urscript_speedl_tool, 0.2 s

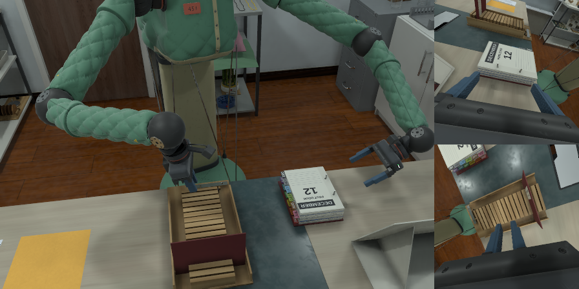R -90 723 753, 21 97 14, 0 14 -99, 18. L 454 885 964, -84 54 -10, -12 0 99, 110. Base. Camera 1012, -2 62 79, 100 3 0

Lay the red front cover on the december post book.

speedl(in_tool([-0.119, 0.193, -0.003, -0.29, -0.36, -0.41]), a=5) # right
rq_move(212) # right
speedl(in_tool([0.000, 0.000, 0.000, 0.00, 0.00, 0.00]), a=5) # left
rq_move(0) # left
set_base([0.000, 0.000, 0.00])
